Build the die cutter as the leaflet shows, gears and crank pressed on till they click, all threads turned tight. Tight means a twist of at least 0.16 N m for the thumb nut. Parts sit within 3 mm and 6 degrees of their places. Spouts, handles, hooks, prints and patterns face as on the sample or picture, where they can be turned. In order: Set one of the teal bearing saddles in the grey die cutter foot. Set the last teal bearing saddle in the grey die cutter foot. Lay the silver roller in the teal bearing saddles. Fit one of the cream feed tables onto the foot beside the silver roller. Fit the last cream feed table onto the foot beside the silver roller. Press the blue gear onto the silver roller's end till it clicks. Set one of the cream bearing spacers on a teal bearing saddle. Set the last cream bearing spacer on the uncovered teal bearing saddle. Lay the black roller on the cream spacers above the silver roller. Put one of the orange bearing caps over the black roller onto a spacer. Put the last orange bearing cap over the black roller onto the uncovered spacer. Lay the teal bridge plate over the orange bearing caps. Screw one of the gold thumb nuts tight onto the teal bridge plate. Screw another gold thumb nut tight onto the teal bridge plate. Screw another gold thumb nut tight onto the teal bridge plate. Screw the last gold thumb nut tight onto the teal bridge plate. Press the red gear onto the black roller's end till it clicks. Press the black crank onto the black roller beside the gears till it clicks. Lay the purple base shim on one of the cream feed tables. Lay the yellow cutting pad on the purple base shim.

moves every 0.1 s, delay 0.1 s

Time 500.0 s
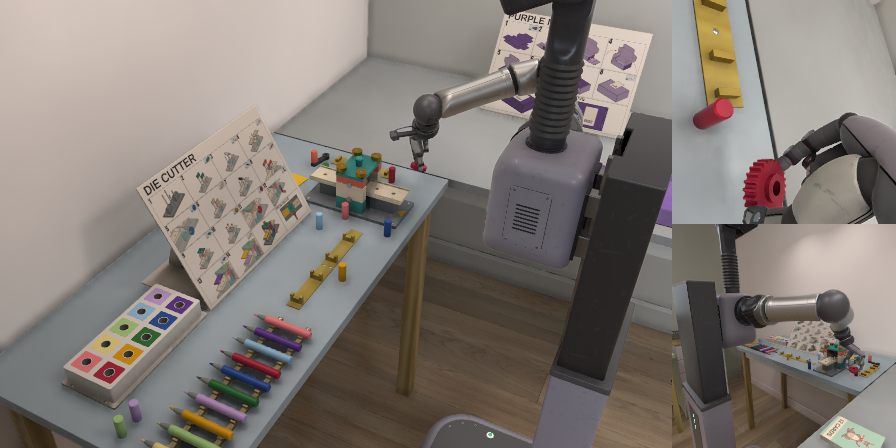C536 R550734639507598483489517598021t513516604i512562605m505538553r492536547e621663620

R480482506476490531500
R480484506476489531500t500509498i501491498
R480485506476487531500
R479486506476486530500
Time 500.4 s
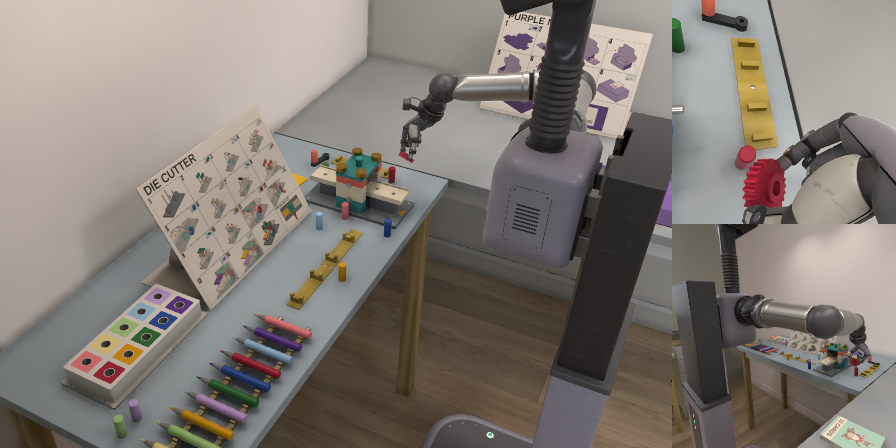C536 R543728640477586455468537587021t513516604i512562605m505538553r492536547e631672616

R479486505478485528500t501511498i501490498
R480487505480485525500t501513498i501488498
R480488506482485524500t501515497i502486497e468475514
R478489506482485523500t501509499i501492499e457479515
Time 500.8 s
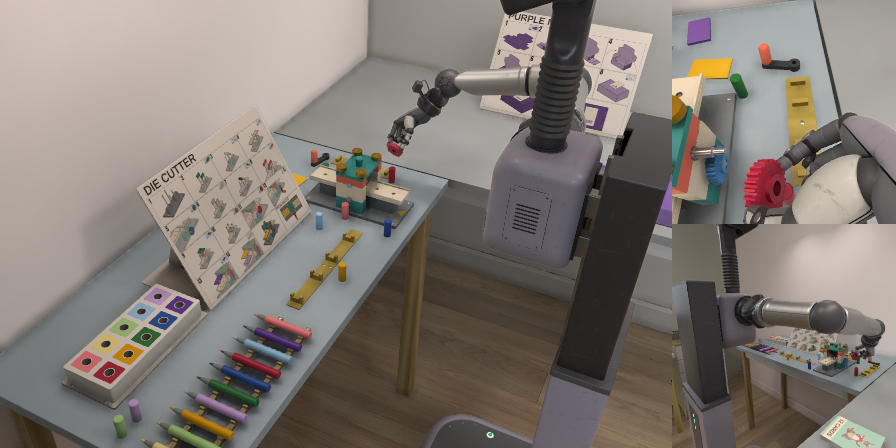C536 R536724641465565433444543571021t512516604i512561605m505538553r492536547e629670617

R475492506483485523500t501507499e447492515
R474504503485486521500e442504512
R476518500489488518500
R484526497493493512500t500509498i501491498
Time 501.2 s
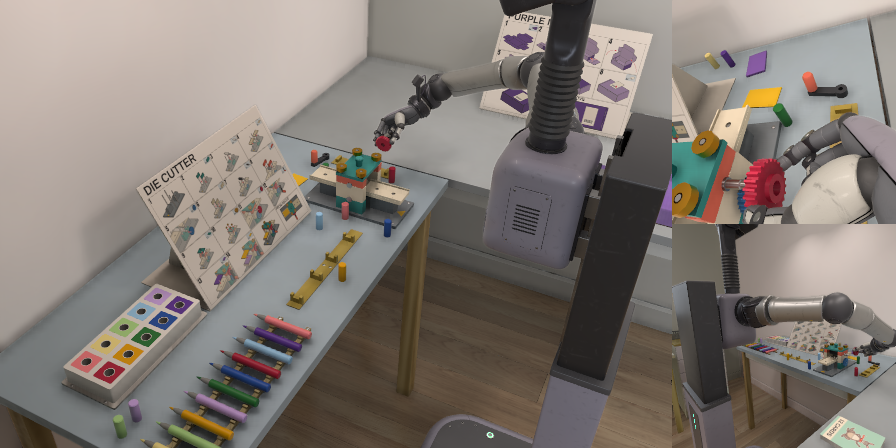C536 R528722643466539414422538549021t513516604i512562605m505538553r492536547e613665622

R491526496t500508499i501492499
R498517497
hold
hold
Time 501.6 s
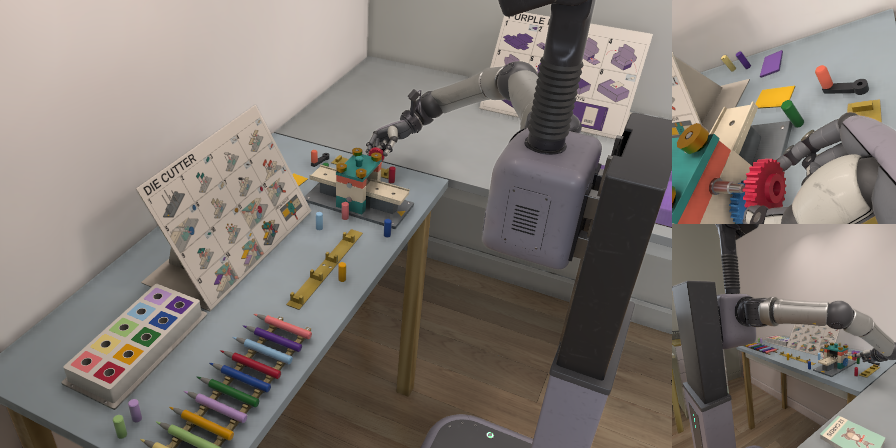C536 R525730642467532411417534543021t512516604i512562606m505538553r492536547e601671622

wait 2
R499499497
R499498495
R498498493501501500500
R498497492
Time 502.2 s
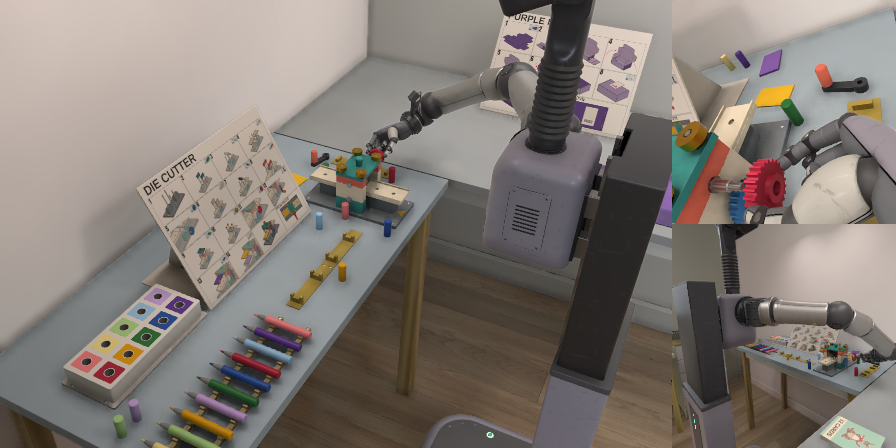C536 R525730642467532411417534544021t512516604i512562606m505538553r492536547e601671622

R497498492
R497498492
R497499493
R497499492
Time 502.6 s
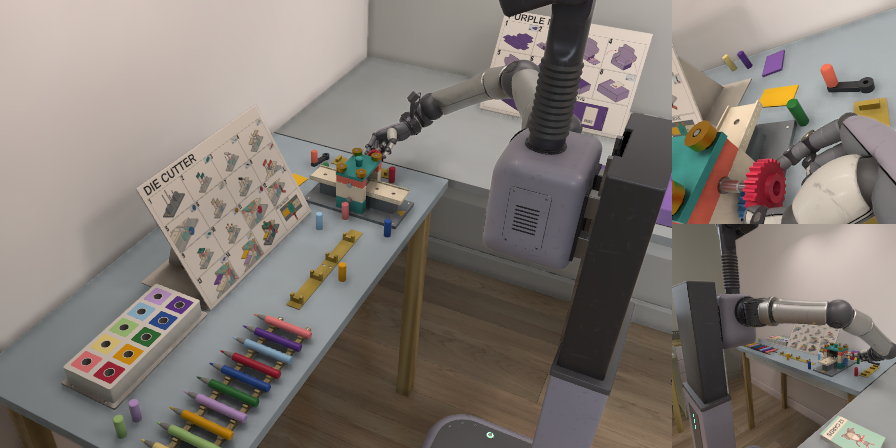C536 R524729640466533412417534545021t512516604i512562606m505538553r492536547e603670622

R497499493
R496499492
R496499492
R496499492
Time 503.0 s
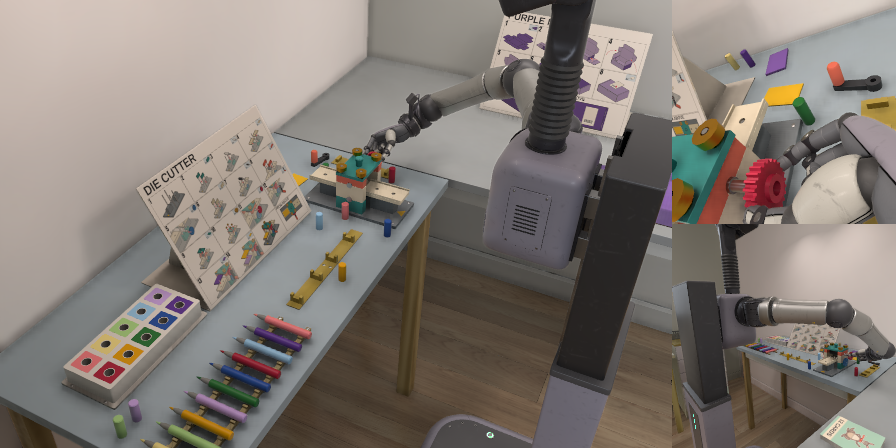C536 R523729637466533412417534545021t512516604i512562606m505538553r492536547e604670622

R497499492
R497499493
R497499493
R497499492
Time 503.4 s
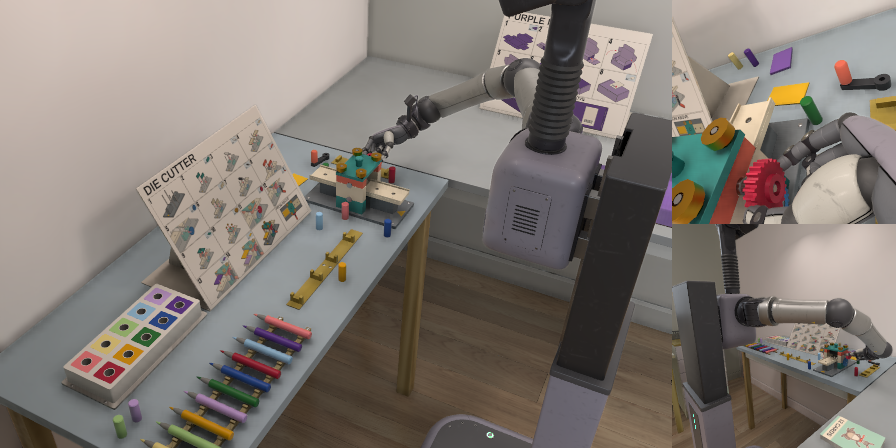C536 R522729635466533412417534545021t512516604i512562606m505538553r492536547e604669622

R496499492
R497499492
R496499492
R497499493
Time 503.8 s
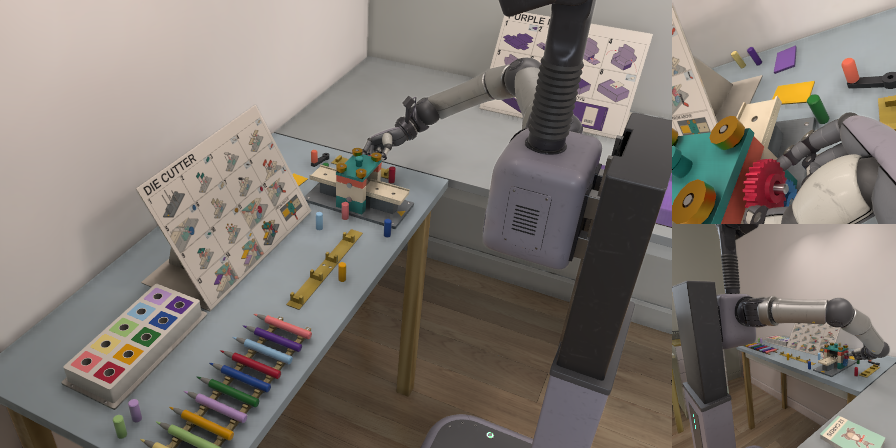C536 R521729633466533412417534545021t512516604i512562606m505538553r492536547e605669622

R497499494
hold
Rt502509499i501491498
Rt502511498i501489497
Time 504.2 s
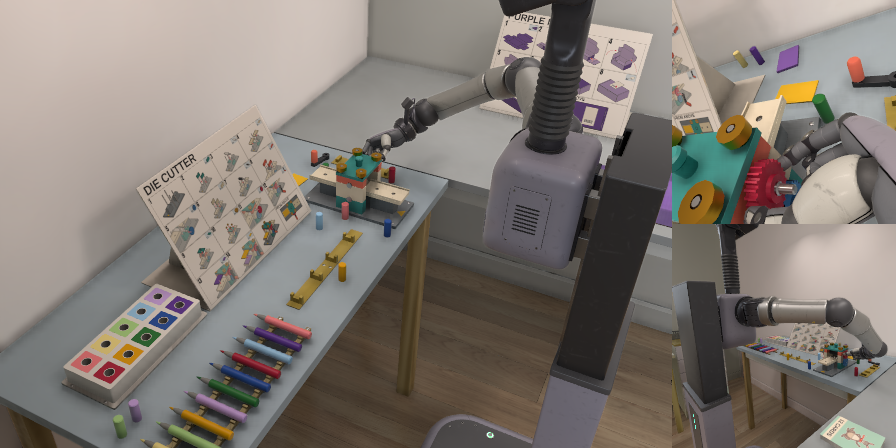C536 R520729632466533412417534545021t512516604i512562606m505538553r492536547e605669622

Rt502513498i502487497
Rt502515497i502485497
R500499498t503518496i503483496
R501499500t503519495i503481495
R502499501t503521495i503479495
hold
Rt502517496i501482495
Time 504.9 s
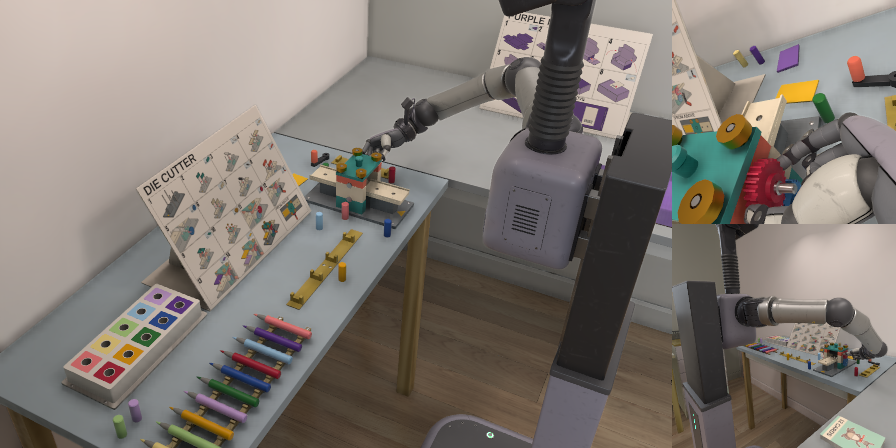C536 R520730632466533412417534545020t512517604i513562605m505538553r492536547e605669622

Rt502511498i501488497r499501500
Rt502509499i501490498
hold
Ri501490498
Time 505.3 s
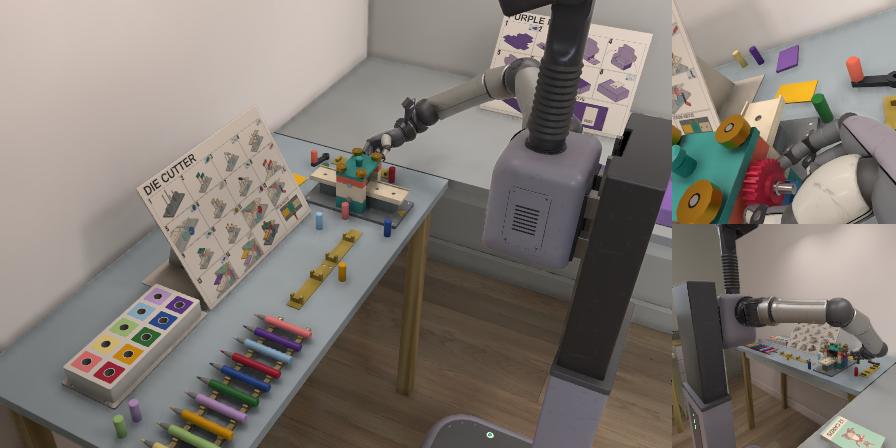C536 R520729632466533412417534545021t513516605i512563605m505538553r491537547e605669622

Rt500504499i500495499
Rt500500499i500501500
Rt500498500i500502500
Rt500497500i500502500
R500499500t500496500i500503500
Rt500494500i500505500m500499503r500499502
Rt500496500m500500505r500499504
Rm500500505r501499504
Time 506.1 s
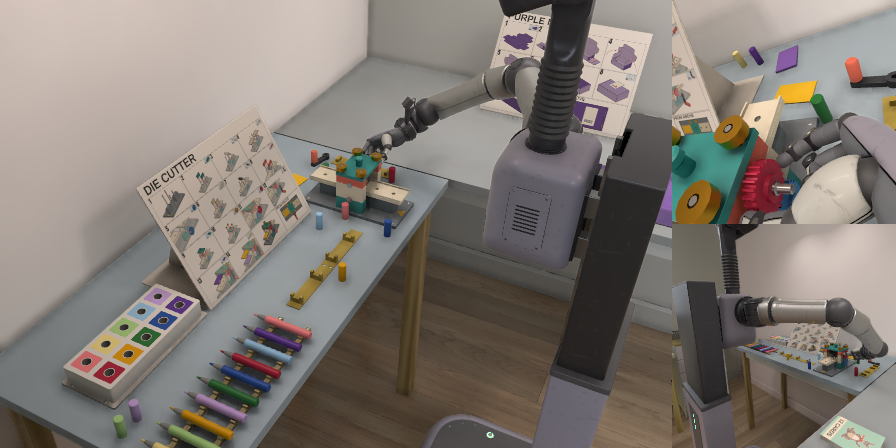C536 R520729632466533412417534545029t513511604i512568605m505537554r491536548e605669622

Rm500500505r501499504
Rm500500504r500499504
R502498503m500500504r500499504
R506496509t500501500i500499500
